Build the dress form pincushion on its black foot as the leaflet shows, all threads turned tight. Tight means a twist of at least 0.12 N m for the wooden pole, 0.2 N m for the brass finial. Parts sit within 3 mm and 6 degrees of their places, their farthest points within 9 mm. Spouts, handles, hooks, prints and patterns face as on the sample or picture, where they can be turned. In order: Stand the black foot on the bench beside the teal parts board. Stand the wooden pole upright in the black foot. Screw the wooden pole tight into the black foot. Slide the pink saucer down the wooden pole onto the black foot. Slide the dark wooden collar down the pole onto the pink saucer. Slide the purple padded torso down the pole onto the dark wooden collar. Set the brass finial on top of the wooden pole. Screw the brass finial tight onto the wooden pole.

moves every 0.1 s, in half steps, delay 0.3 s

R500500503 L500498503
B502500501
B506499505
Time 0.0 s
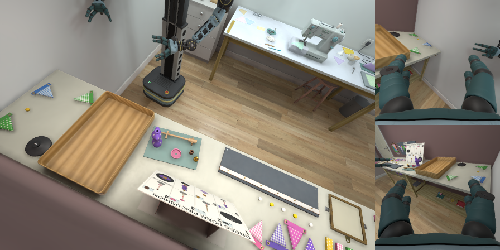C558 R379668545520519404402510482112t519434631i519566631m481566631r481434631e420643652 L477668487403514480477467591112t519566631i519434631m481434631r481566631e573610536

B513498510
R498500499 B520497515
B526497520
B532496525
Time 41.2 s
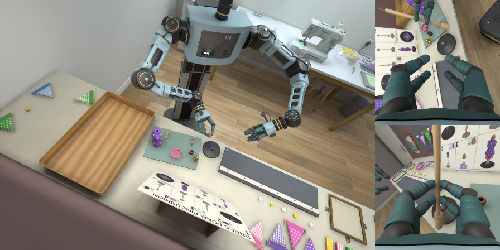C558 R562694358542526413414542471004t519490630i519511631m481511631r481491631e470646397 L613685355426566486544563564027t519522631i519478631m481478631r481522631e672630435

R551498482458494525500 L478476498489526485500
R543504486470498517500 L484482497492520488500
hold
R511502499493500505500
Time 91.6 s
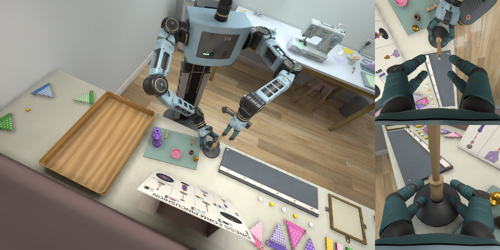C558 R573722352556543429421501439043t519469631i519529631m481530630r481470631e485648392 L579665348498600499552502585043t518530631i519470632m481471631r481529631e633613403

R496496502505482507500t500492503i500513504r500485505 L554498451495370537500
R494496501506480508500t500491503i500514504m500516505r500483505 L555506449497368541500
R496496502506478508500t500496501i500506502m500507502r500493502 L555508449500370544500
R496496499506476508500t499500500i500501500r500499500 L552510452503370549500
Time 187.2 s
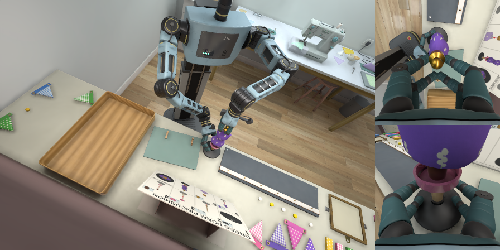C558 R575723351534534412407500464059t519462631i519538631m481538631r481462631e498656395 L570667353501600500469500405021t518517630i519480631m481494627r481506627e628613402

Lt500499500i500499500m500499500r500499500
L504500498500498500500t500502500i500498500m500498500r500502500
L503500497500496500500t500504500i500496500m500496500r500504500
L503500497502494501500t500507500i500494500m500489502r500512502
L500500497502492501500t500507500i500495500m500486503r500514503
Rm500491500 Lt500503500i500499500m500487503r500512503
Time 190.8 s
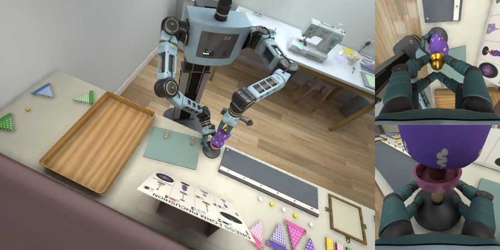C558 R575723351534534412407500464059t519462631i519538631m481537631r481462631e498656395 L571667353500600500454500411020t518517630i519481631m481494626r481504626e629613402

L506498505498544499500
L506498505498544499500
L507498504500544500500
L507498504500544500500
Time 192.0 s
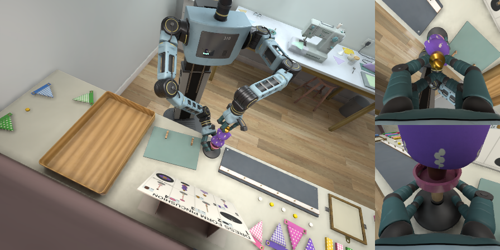C558 R575723351534534412407500464059t519462631i519538631m481537631r481462631e498656395 L573667356500600500406500465020t519517630i519481631m481494626r481504626e633614403

Rm500492500 L500500500500496500500
hold
hold
L503500500500506500500
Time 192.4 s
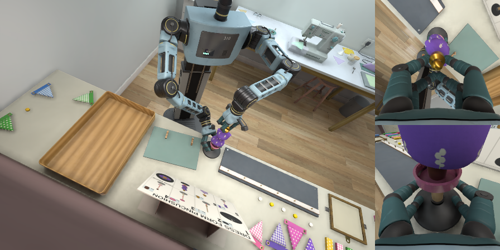C558 R575723351534534412407500464059t519462631i519538631m481538631r481462631e498656395 L573667355500600500410500456020t518517630i519481631m481494626r481504626e633614403

L504498501500512500500
L506498502500522500500
L507498501500532500500
L509498502500540500500
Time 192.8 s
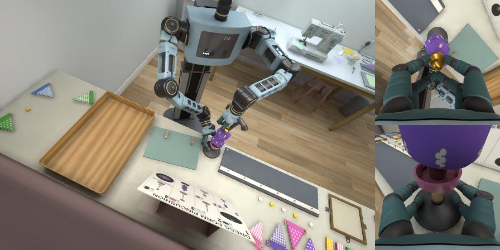C558 R575723351534534412407500464059t519462631i519538631m481538631r481463631e498656395 L573667355500600500410500457020t518517630i519481631m481494626r481504626e632614403

L509498502500542500500
L510498500500544500500
L510498500500544500500
L510498500500544500500
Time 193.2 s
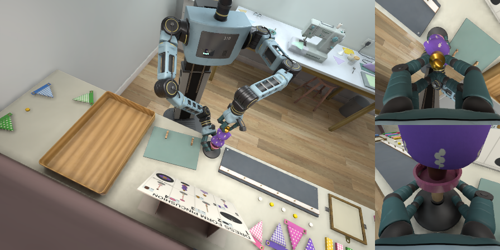C558 R575723351534534412407500464059t519462631i519538631m481538631r481462631e498656395 L574667356500600500404500473020t519517630i519481631m481494626r481504626e633614403

Rr500510500 L510498500500544500500
L510498498500544500500
L510498498500546500500
L510498498500546500500
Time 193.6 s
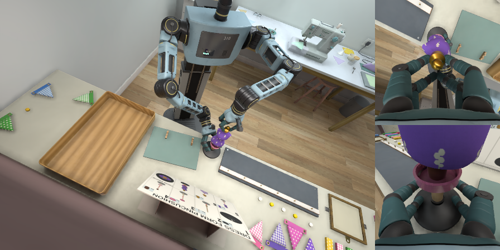C558 R575723351534534412407500464059t519462631i519538631m481537631r481462631e498656395 L575667356500600500400500493020t519518630i519481631m481494626r481504626e634614404

L510498498500544500500
L510498498500538500500
Rr500510499 L507498498500530500500
L507498498500522500500
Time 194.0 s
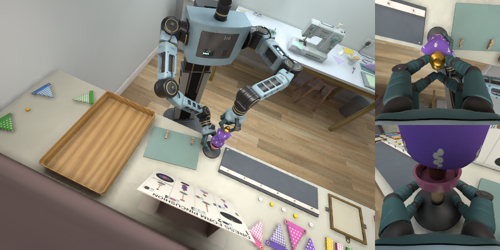C558 R575723351534534412407500464059t519462631i519538631m481537631r481462631e498656395 L576667356500600500401500517020t519518630i519481631m481494626r481504626e635614404

L505498497499518502500
L505498497499516502500i501534482
L505498497499516502500t498478491i501534482
L507498498500518500500i502534482
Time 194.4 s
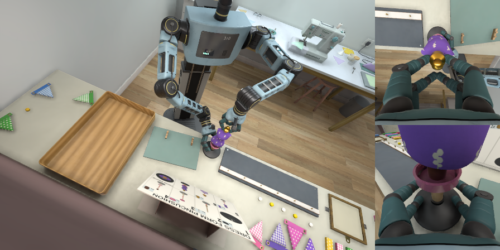C558 R575723351534534412407500464059t519462631i519538631m481537631r481462631e498656395 L577667356500600501406500534020t520518630i519481631m481494626r481504626e635614404

L504498498500518500500i502533482
L502500501500500500500i502533482
L502500504500496500500t499478490i502532483
Rm500493500 Li502532483
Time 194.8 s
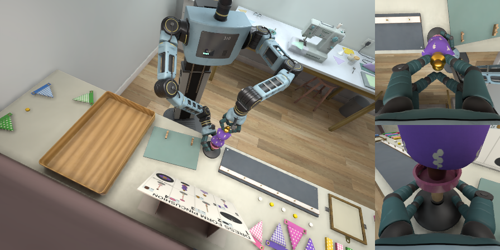C558 R575723352533534412407500464059t519462631i519538631m481537631r481462631e498656395 L577667355500600500409500542020t519518631i519482631m481494626r481504626e636614404

Li502532483
Rr500511499 L503500503i502532483
R497516500 Li502532483
L503500503500502500500i502532483
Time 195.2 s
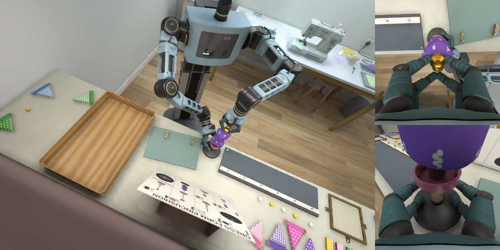C558 R575723352533534412407500464059t519462631i519538631m481537631r481462631e498656395 L577667355500600500409500542019t519518631i519482631m481494626r481504626e636614404

L506500502500508500500i502532483
L506498502500514500500i502532483
L509498502500524500500i502532483
Rm500494501 L510500500500534500500i502532483
L511500499500542500500i503531483
L510500498501546498500i503531483
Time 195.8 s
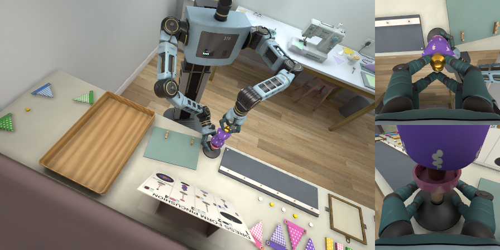C558 R575723352533534412407500464059t519462631i519538631m481537631r481462631e498656395 L577667355500600500411500546019t519518631i519483631m481494626r481504626e636614404

L510498498501546498500i503531483
Rm500495500r500512498 L510500498501546498500i503530483
Rr500513498 L511500496500546500500i503530483
Rm500496500 L511500496500546500500i503530483
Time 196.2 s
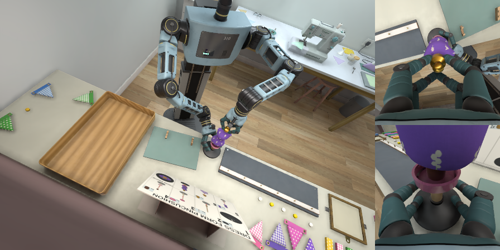C558 R575723352533534412406500465059t519462631i519538631m481536631r481461631e498656395 L578667354500600500423500564017t520517630i519484630m481494626r481504626e636615404

L510500498500540500500i503529484
Rm500498501 L511500499500530500500i503526486m500518490r500482490
R497516500504500498500r500514499 L510500500500522500500t499483492i503524487m500517490r500483490
Rm500499501 L511500499500518500500t499484493i504523488m500516491r500484491
